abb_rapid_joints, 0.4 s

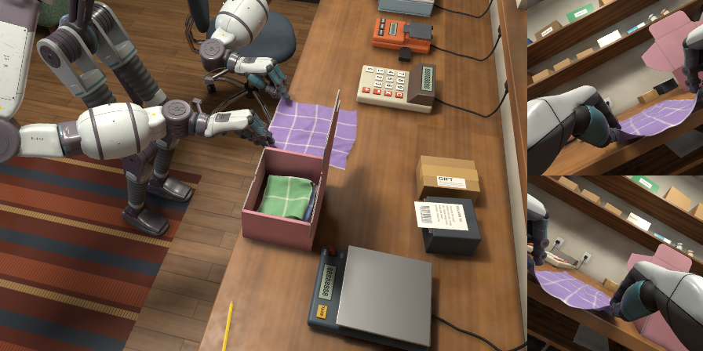R joints 19 45 -38 119 -52 -31 91, 600 -140 786, 67 24 -70, 69 14 71, 0, tips 22 52 154, 26 71 156, 9 56 79. L joints 75 38 -114 121 -42 -100 116, 563 69 788, 73 0 -69, -68 -13 -72, 0, tips 21 -53 153, 28 -69 156, 9 -56 78. Torso joints 477. Base. Camera 1004 -1024 1743, -28 60 -75, 91 42 0
T_ROB_R: MoveAbsJ [19.1,45.0,-38.0,119.2,-52.3,-30.7,90.6], vmax, fine, tool0;
T_ROB_R: g_MoveTo 0.0;
T_ROB_R: Set_thumb [22.5,52.3,154.1];
T_ROB_R: Set_index [26.2,70.6,156.2];
T_ROB_R: Set_middle [8.5,56.2,78.6];
T_ROB_L: MoveAbsJ [75.3,38.2,-113.9,120.8,-42.4,-100.4,116.4], vmax, fine, tool0;
T_ROB_L: g_MoveTo 0.0;
T_ROB_L: Set_thumb [20.5,-52.8,153.3];
T_ROB_L: Set_index [27.8,-68.9,156.4];
T_ROB_L: Set_middle [8.8,-56.1,78.2];
Set_torso [476.9];
Set_base [0.0,0.0,0.0];

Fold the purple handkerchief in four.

T_ROB_R: MoveAbsJ [23.1,47.8,-41.0,125.3,-42.2,-37.8,83.2], vmax, fine, tool0;
T_ROB_R: Set_thumb [23.4,71.4,147.2];
T_ROB_R: Set_index [28.0,51.0,149.1];
T_ROB_R: Set_middle [8.5,55.3,79.4];
T_ROB_L: MoveAbsJ [79.9,42.0,-113.6,126.5,-38.8,-97.2,114.4], vmax, fine, tool0;
T_ROB_L: Set_thumb [23.5,-70.6,146.6];
T_ROB_L: Set_index [28.5,-47.1,148.0];
T_ROB_L: Set_middle [8.8,-56.2,78.2];
Set_base [0.0,-0.1,0.0];
